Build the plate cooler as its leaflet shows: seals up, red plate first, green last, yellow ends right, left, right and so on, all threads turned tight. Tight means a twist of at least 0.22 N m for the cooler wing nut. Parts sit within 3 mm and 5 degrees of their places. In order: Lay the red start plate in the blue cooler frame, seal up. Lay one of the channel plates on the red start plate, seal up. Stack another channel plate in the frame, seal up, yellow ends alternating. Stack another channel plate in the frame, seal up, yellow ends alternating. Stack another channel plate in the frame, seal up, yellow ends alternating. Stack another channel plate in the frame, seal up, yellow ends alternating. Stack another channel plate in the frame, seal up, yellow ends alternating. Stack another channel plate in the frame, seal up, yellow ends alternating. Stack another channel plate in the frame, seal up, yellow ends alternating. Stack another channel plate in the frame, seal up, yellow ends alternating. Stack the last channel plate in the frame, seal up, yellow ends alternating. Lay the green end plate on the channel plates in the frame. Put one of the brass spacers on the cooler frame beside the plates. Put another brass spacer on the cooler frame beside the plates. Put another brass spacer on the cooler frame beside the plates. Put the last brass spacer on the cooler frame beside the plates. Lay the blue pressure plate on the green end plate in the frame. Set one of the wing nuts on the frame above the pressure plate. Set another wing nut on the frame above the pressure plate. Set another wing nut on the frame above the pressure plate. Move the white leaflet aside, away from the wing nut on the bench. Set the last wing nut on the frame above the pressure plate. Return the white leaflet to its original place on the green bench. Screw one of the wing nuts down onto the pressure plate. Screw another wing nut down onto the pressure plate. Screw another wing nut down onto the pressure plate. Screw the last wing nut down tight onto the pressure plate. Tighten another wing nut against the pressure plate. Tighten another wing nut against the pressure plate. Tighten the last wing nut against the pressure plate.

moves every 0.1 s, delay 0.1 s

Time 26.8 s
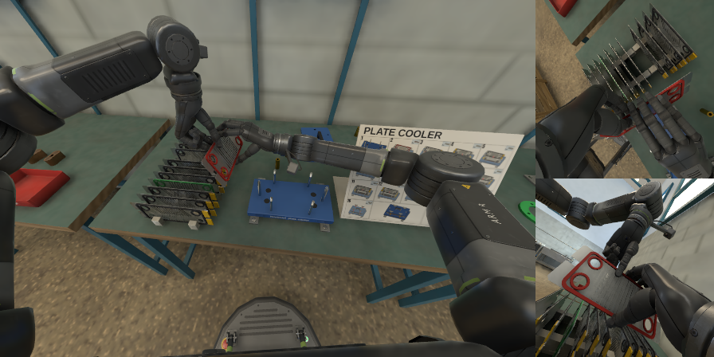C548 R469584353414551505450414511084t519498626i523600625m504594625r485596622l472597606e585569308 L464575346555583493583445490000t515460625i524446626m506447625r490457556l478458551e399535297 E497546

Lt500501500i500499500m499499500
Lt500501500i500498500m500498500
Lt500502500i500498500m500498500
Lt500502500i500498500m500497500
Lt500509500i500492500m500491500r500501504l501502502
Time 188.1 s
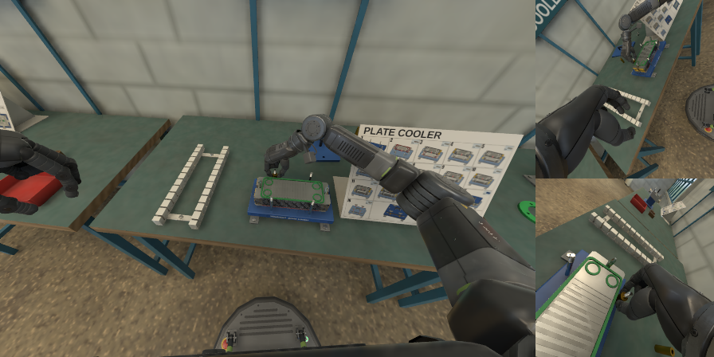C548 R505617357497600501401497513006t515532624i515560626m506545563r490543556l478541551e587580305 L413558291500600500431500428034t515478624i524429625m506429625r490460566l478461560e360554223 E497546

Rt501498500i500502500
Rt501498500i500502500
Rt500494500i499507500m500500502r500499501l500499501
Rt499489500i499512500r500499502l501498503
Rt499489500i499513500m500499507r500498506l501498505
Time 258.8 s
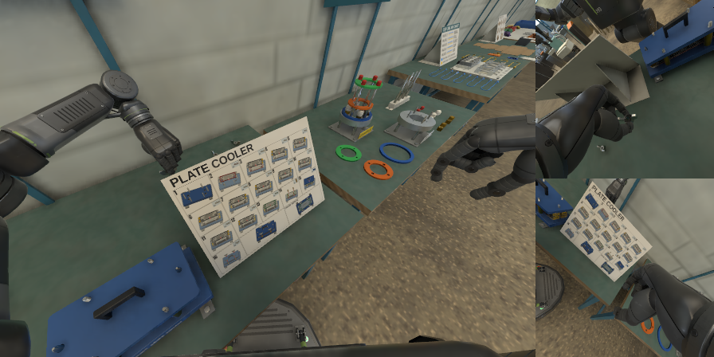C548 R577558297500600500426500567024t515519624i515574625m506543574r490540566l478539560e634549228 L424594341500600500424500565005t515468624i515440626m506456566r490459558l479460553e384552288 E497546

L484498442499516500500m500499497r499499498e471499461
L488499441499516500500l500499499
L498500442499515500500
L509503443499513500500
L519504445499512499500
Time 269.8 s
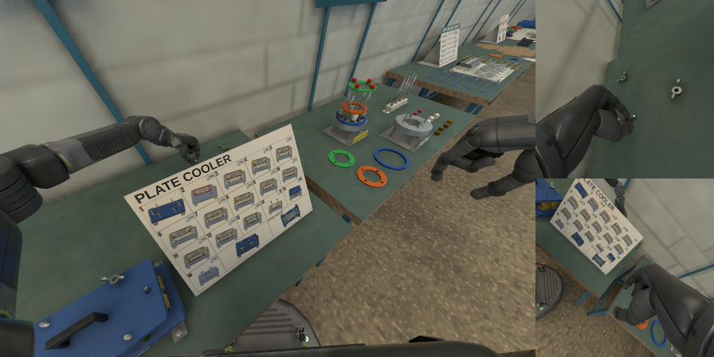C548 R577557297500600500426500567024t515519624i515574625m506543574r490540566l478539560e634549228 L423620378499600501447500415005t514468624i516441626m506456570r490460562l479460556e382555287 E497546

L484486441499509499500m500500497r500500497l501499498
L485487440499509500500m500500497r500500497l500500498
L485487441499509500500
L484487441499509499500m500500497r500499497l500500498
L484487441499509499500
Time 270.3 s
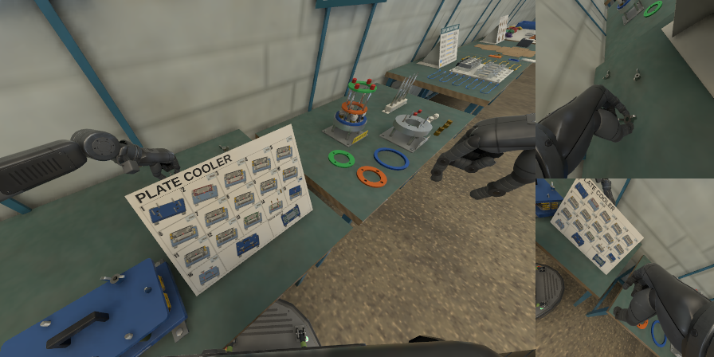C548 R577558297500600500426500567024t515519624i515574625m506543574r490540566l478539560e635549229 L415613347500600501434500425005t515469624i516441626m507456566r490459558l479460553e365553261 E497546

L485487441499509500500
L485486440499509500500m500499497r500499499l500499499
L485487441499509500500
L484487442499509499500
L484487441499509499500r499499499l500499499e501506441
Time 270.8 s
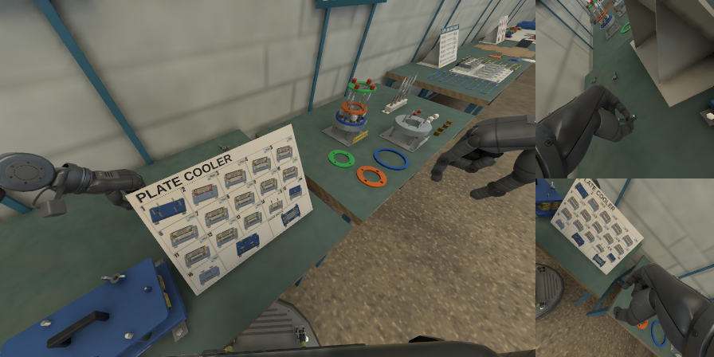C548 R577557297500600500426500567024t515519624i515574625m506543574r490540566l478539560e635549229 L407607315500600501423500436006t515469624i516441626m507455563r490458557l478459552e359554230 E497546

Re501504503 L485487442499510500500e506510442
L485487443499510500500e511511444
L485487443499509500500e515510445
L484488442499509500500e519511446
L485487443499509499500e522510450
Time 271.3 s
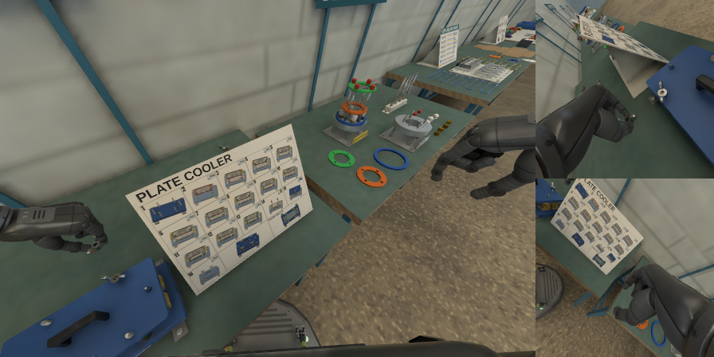C548 R577557297500600500426500567024t515519624i515574625m506543574r490540566l478539560e635550230 L399601287500600501415500448006t515469624i516441626m507455562r490457556l478458551e364558205 E497546

L485488443498509499500e525510454
L485489445498509500500e526509458
L487494454499508500500e525508465
L490501465499506500500e520505476
L494506480e513503486
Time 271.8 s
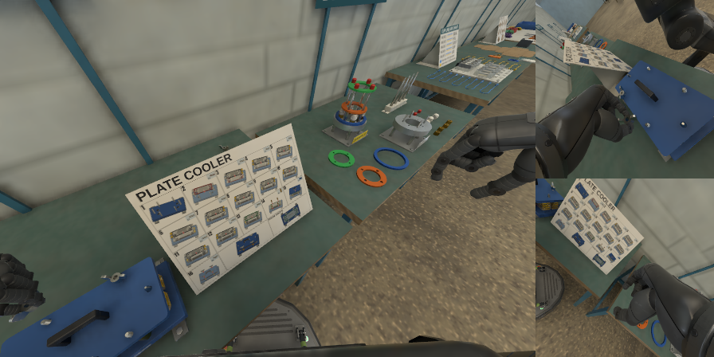C548 R577557297500600500426500567024t515519624i515574625m506543574r490540566l478539560e635550230 L391597258500600501408500462006t515469624i516441626m507455562r490457556l478458551e379564179 E497546

L497508493
L499505500499501500500
hold
hold
hold
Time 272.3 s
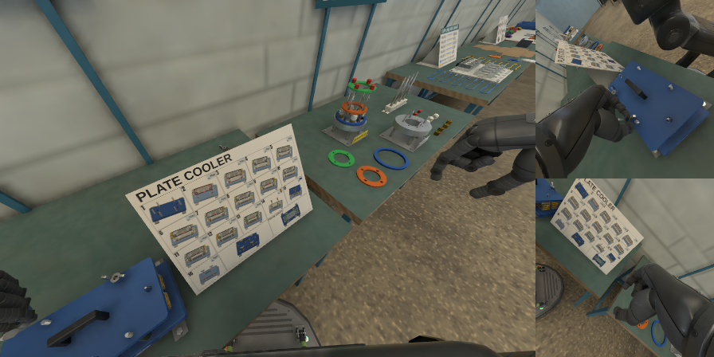C548 R577557297500600500426500567024t515519624i515574625m506543574r490540566l478539560e635549230 L391599256500600500407500463006t515469624i516441626m507455562r490457556l478458551e380565177 E497546

L500503501500500499500
L500508501501500499500
L500511502501500499500
L501512502501500498500
L501511502
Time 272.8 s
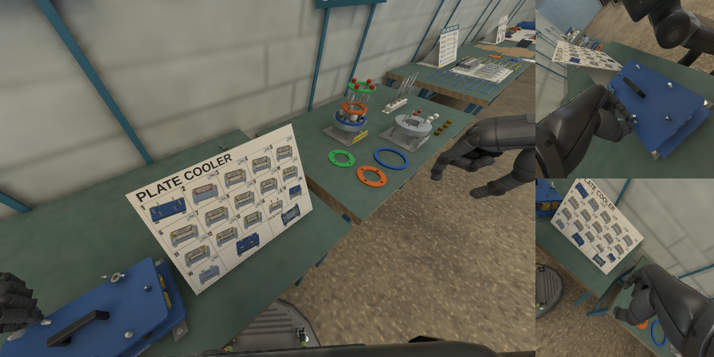C548 R577557297500600500426500567024t515519624i515574625m506543574r490540566l478539560e635549230 L391603256502600501407502463006t515469624i516441626m507455562r490457556l478458551e381565177 E497546

L500508502t503488496i502511496
L500506501
L500506501
L500505501
L500503501
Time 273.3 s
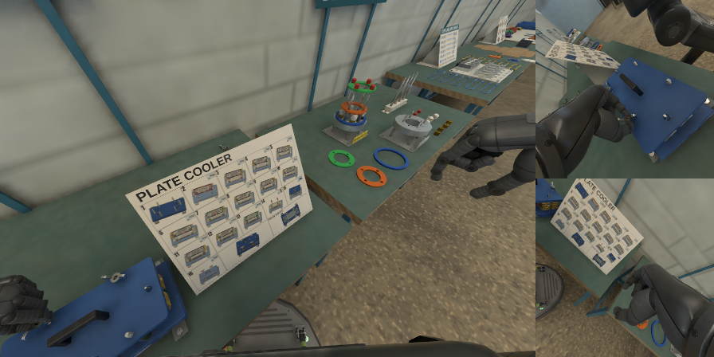C548 R577557297500600500426500567024t515519624i515574625m506543574r490540566l478539560e635549230 L391607256503600501407503463006t516468624i516441626m507455562r490457556l478458551e381566177 E497546

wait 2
Lt501492498i501509497
Lt500497499i500503499
Lt500501500i500499500
Lt500501500i500499500
Lt501502500i500498500
Lt501502500i500498500
Lt501506500i500493500m500500502r500501501l500501501
Lt500511500i500488499r501503503l501502504
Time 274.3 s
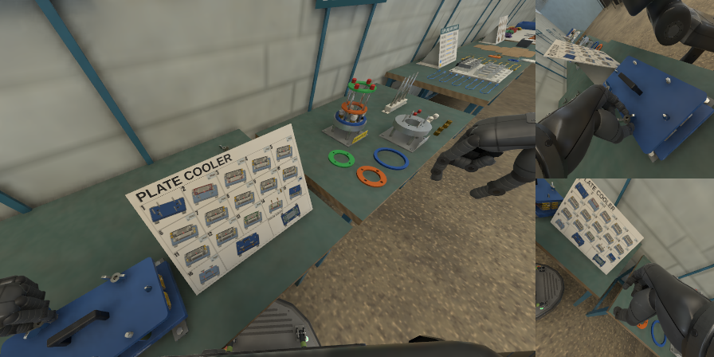C548 R577557297500600500426500567024t515519624i515574625m506543574r490540566l478539560e635549230 L391608256503600501407503463010t516471624i516437626m507455562r490457556l478458551e381566177 E497546

Lt499512500i500487499m500501507r500502506l500501503
Lt499507501m500500506l501502505
Lm500500506r500500503l500500503
Lm500501505r500500502l500500503
L500499501m500501504r500500502l500500502
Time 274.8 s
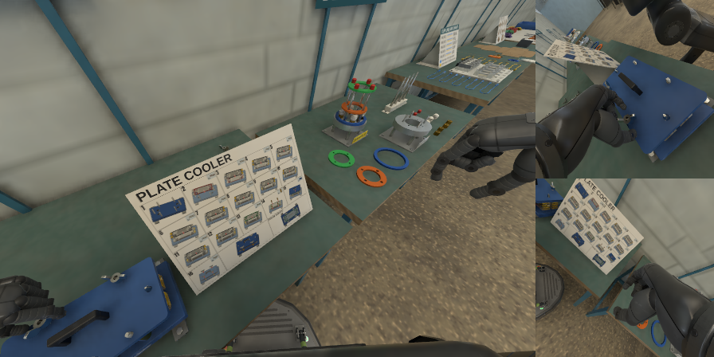C548 R577557297500600500426500567024t515519624i515574625m506543574r490540566l478539560e635549230 L391608256503600501407503463028t515483625i516423625m507456571r490460562l478460557e381566177 E497546

L500496501r500500502
L500492502r500500502
L498485507500499500500m500500501r500500502l501500501e496500504
L495480514500497500500r500500502e491499510
L490480528500495500500e482497522
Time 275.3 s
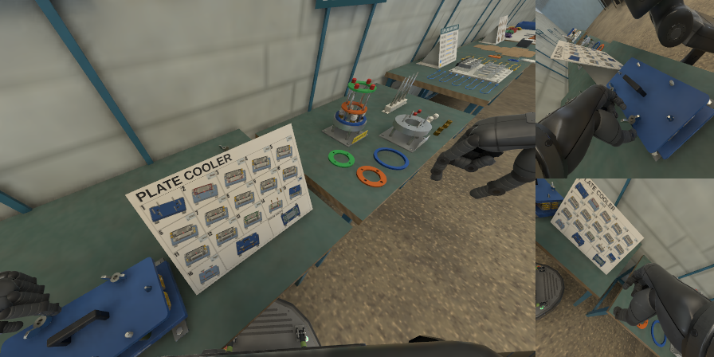C548 R577557297500600500426500567024t515519624i515574625m506543574r490540566l478539560e635549231 L390602259503600502408503461028t515482625i516423625m507456574r490460565l479460559e379565179 E497546

L484484542500493500500l500501501
L481487551500491500500
L480488555500490501500
L480488556500489501500
L480489557500489501500
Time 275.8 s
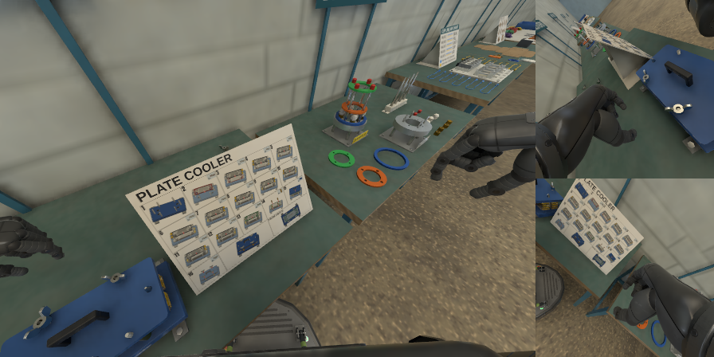C548 R577557297500600500426500567024t515519624i515574625m506543574r490540566l478539560e635549230 L382595282502600502414503449028t515482625i516423625m507456574r490460566l478461560e368561195 E497546

L482490556500489501500
L485490557500489501500
L496492556501488501500
L509495556501487501500
L519498555500485501500
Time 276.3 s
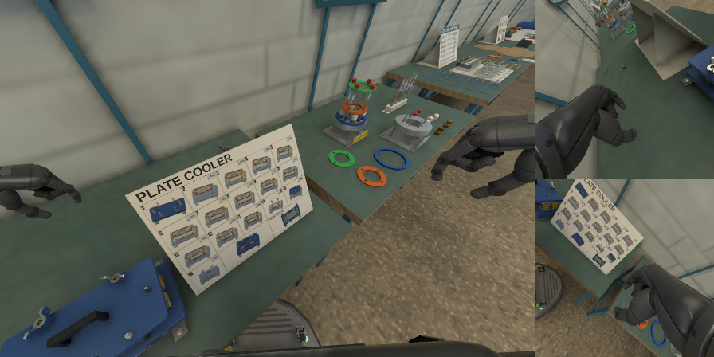C548 R577557297500600500426500567024t515519624i515574625m506543574r490540566l478539560e635549230 L376590312502600501427502432028t515482625i516423625m507456574r490460566l478461560e360555219 E497546

L525499554500484501500
L527500554500484501500
Re499500500 L528500554501485500500e504491544
L528500554501485500500
L528500554501484501500
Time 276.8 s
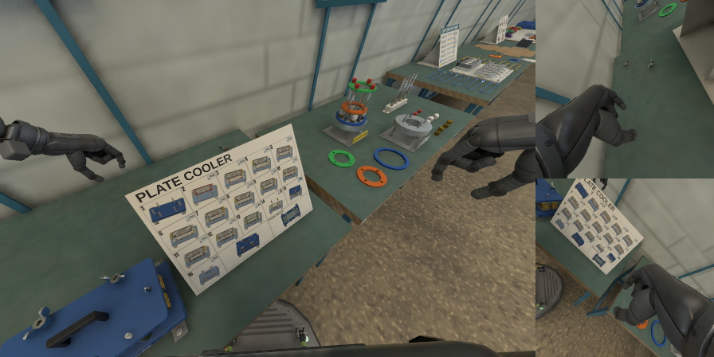C548 R577557297500600500426500567024t515519624i515574625m506543574r490540566l478539560e635550229 L390590340501600501448501414028t515482625i516423625m507456574r490460566l478461560e360551243 E497546

L532505547500485501500
L537509541500487501500
L543516530500488501500
L548522521501489500500e515497531
L551526516501490500500
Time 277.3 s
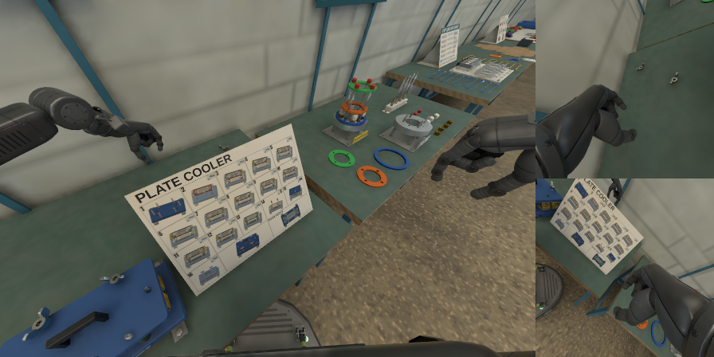C548 R577557297500600500426500567024t515519624i515574625m506543574r490540566l478539560e635550229 L410595361500600500471500404028t515482625i516423625m507456574r490460566l478461560e368548266 E497546

L551525515501491500500
L552527514500491500500
L552526515500490500500
L551526514500490500500e532507537
Re500500499 L547525513500491500500e534506534
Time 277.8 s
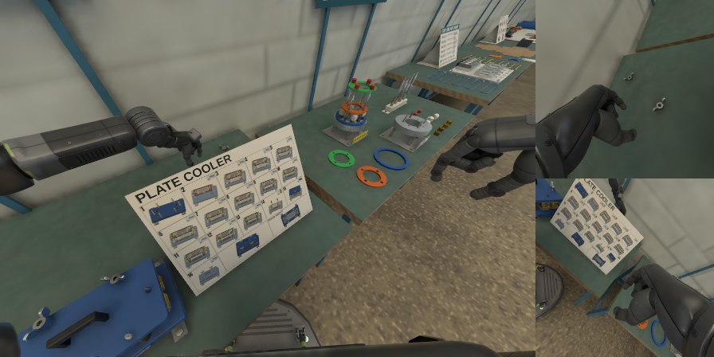C548 R577558297500600500426500567024t515519624i515574625m506543574r490540566l478539560e635549229 L438610369500600500488500401028t515482625i516423625m507456574r490460566l478461560e380550284 E497546

L536525510500493500500
L524524506501496500500
L511520502501498500500
L502513501
L498506500
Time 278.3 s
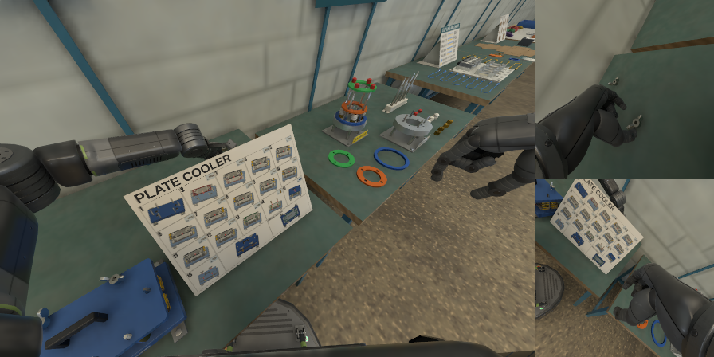C548 R577557297500600500426500567024t515519624i515574625m506543574r490540566l478539560e634549229 L452622373500600500497500400028t515482625i516423625m507456574r490460566l478461560e393555296 E497546

L499501499
hold
hold
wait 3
L498499499
hold
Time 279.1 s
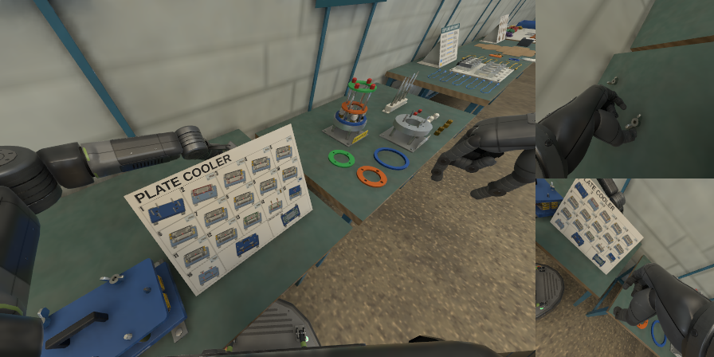C548 R577557297500600500426500567024t515519624i515574625m506543574r490540566l478539560e634549229 L452623373500600500497500400028t515482625i516423625m507456574r490460566l478461560e393556297 E497546

hold
hold
L499503500500501500500t500494499i500504500
L499508500499502500500
L499514499499502500500
L499517499t500496500i500503500
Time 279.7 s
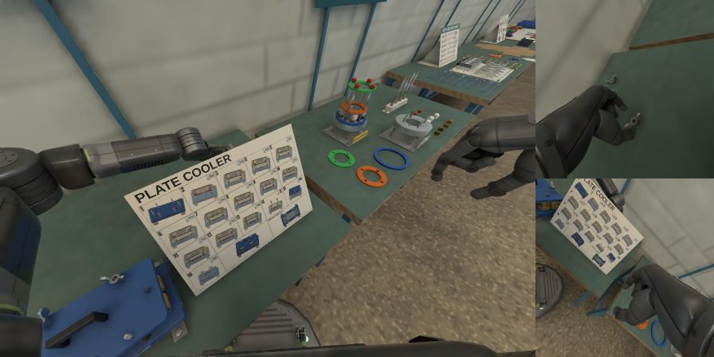C548 R577557297500600500426500567024t515519624i515574625m506543574r490540566l478539560e634549229 L452625373500600500495500400021t515478624i516427625m507456574r490460566l478461560e393557296 E497546

L499517499i500503500
L499513499i499503500
L499507500501501499500t499497500i499503500
L499503500t500496500i500503500
L499501500500500500500t500496500i500503500
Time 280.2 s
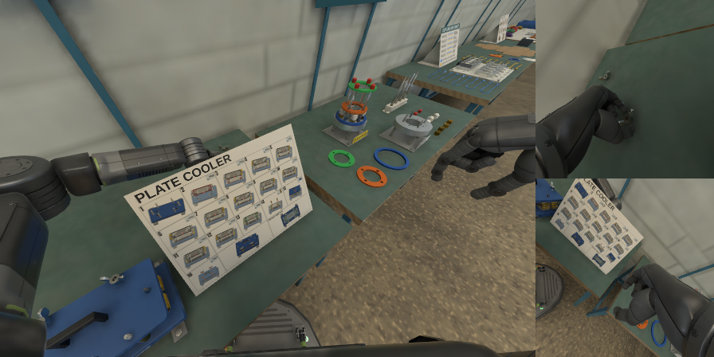C548 R577557297500600500426500567024t515519624i515574625m506543574r490540566l478539560e634549229 L451632373500600500494500400015t515474624i515431625m507456574r490460566l478461560e393561296 E497546

Lt500496500i500503500
Lt500496500i500503500
Lt500496500i500503500
Lt500495500i500503501
L498499500t500495500i500503501
L498494500t500494499i500504500e499493500
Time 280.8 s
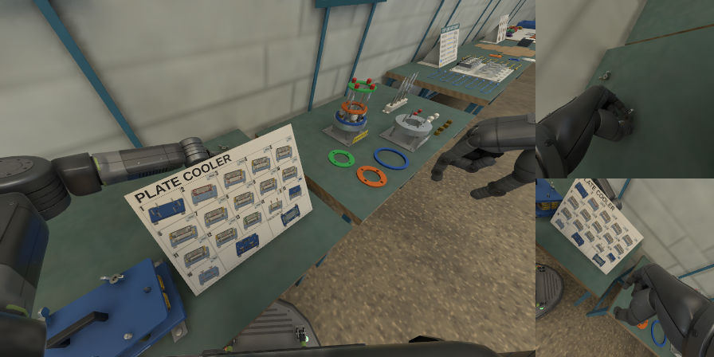C548 R577557297500600500426500567024t515519624i515574625m506543574r490540566l478539560e634549229 L452632373500600500494500400010t515470625i515435625m507456574r490460566l478461560e394561297 E497546

L498486499t500495500i501507500
L494473497500502500500t500497499i501505499
L486465493500505500500t500493498i501509497m500500498r500500499l501500499
L475459488500509500500t501488496i502512496m500500497r500500497l501500497
L466457483500512500500t501487496
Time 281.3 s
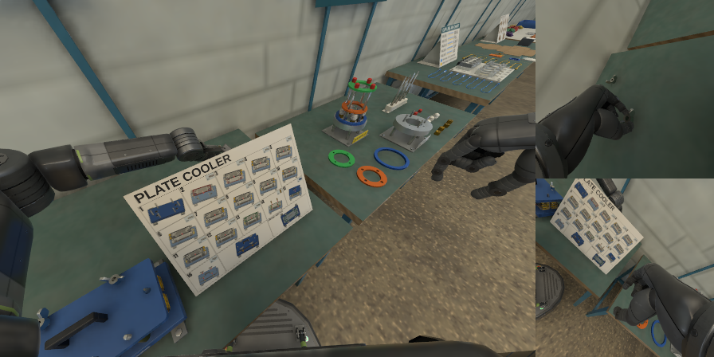C548 R577557297500600500426500567024t515519624i515574625m506543574r490540566l478539560e634549229 L449622371500600500491500400005t515467625i516438626m507456574r490460566l479461560e390555294 E497546

L462456481500514499500t501487496i502512497m500500497r500500497l501500497e467480464
L460456480500515499500m500500497r500500497l501500497
L461457479500515500500i501513496m500500497
L461460477499516500500m500500497r500500497l500500498
L464468471499519500500m500500497r500499497l500500498
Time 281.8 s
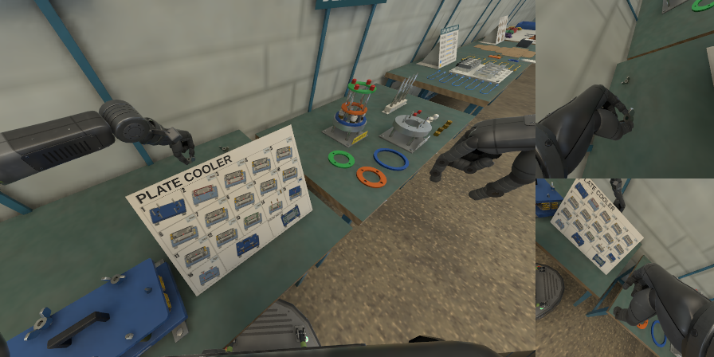C548 R577558297500600500426500567024t515519624i515574625m506543574r490540566l478539560e635549229 L428598361500600501464501407004t515466624i515438626m507456569r490460561l479461555e371547272 E497546

L466479463499521500500
L468489454499523500500i502512496m500500497r500499498l500499498
L470496448499525500500
L471500446499526500500m500500497r500499498
L473500446499525500500
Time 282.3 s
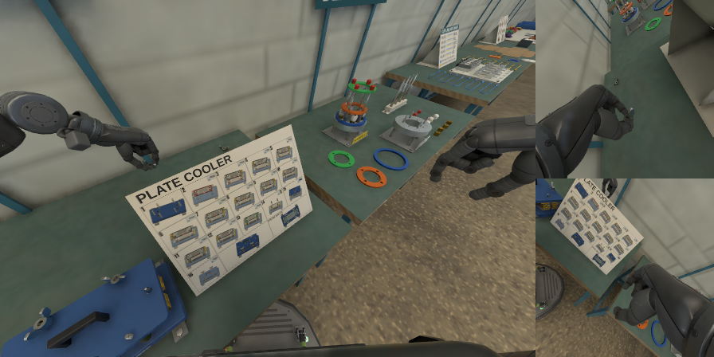C548 R577558297500600500426500567024t515519624i515574625m506543574r490540566l478539560e635549229 L412590341500600500433500426004t515466624i515439626m507456565r490459558l479460552e363549254 E497546

L478501445499525500500m500499498r499499499l500499499
L484502445499524500500
L494503443499523500500
L503504441498522500500r500498499l500499499e500508462
L507504441498521500500e501510463
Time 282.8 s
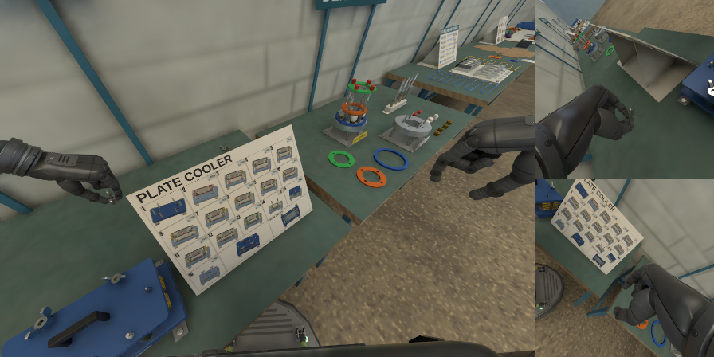C548 R577558297500600500426500567024t515519624i515574625m506543574r490540566l478539560e635549229 L402590311500600501408500462005t515466624i515439626m507455563r490458556l478459551e360553231 E497546

Re500499499 L508504446498519500500e504510466
L506503459499515500500e505506474
L504502474499510499500e503503483
L502502488e501502493
L501501497
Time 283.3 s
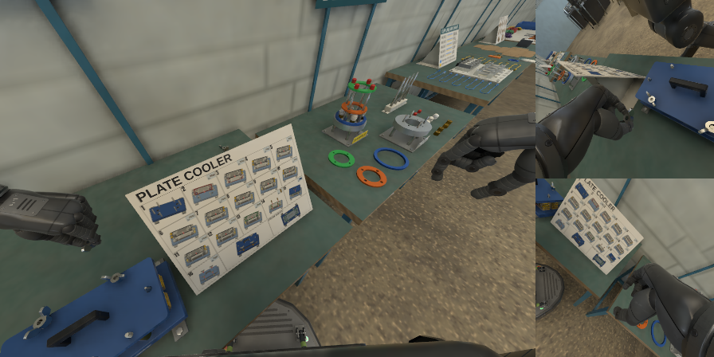C548 R577557297500600500426500567024t515519624i515574625m506543574r490540566l478539560e635549229 L405592287500600501400500491005t515466624i515439626m507455563r490457556l478458550e361556215 E497546

hold
L500499501
hold
hold
L500500502
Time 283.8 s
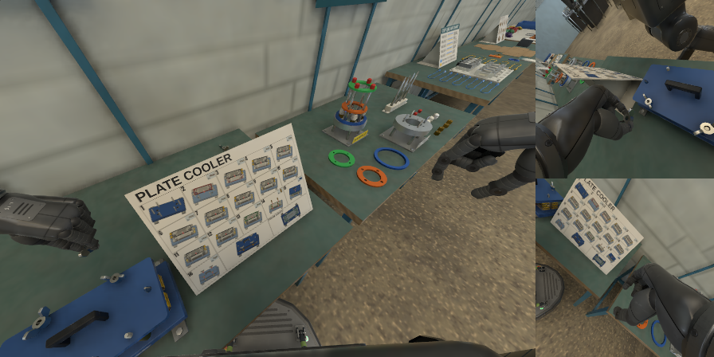C548 R577557297500600500426500567024t515519624i515574625m506543574r490540566l478539560e635549229 L405592285500600500400500492005t515466624i515439626m507455563r490457556l478458550e361556214 E497546

hold
L501500502
hold
hold
L500499501
B497499504
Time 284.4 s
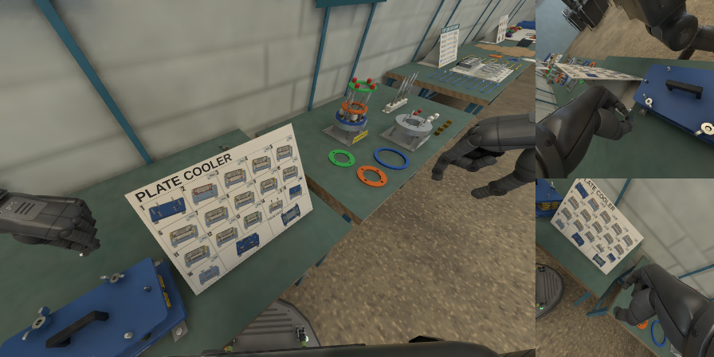C548 R577557297500600500426500567024t515519624i515574625m506543574r490540566l478539560e635549229 L405592286500600500400500492005t515466624i515439626m507455563r490457556l478458550e361556215 E497546

B490495517
B480490535
B471485550
B465482559
B463480562
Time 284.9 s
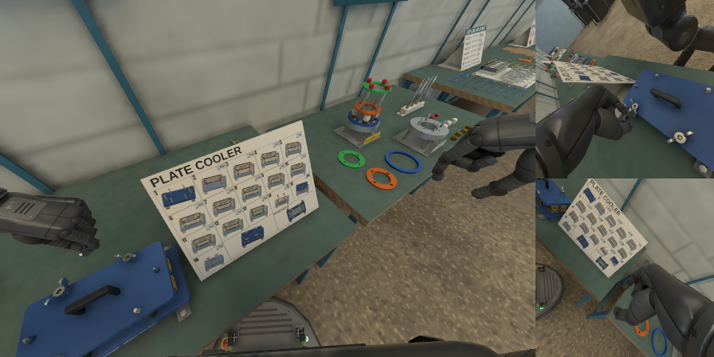C548 R577557296500600500426500567024t515519624i515574625m506543574r490540566l478539560e636548227 L406592285501600500400501492005t515466624i515439626m507455563r490457556l478458550e362556213 E497546

B465481560
B471485550
B479490536
B489495519
L497501504499501500500
